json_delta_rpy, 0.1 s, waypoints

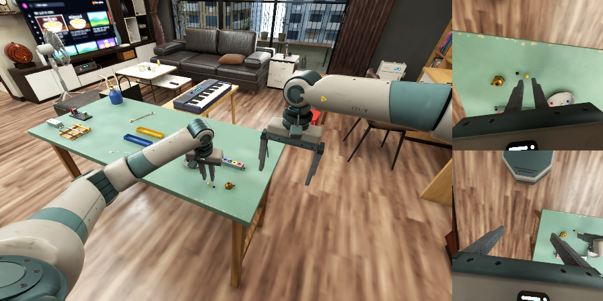R 616 82 1016, 0 0 -100, 0 100 0, 128. L 652 374 839, 20 6 -98, -26 97 0, 23. Camera 134 40 1448, 71 35 -61, 44 -90 0

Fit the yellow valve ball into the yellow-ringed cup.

{"right": {"position": {"x": 0.3, "y": 0.1, "z": 0.0}, "rotation": {"roll": 0.1, "pitch": -0.1, "yaw": 0.0}}, "left": {"position": {"x": -0.3, "y": 0.1, "z": -17.5}, "rotation": {"roll": -0.3, "pitch": 0.2, "yaw": -0.3}}}
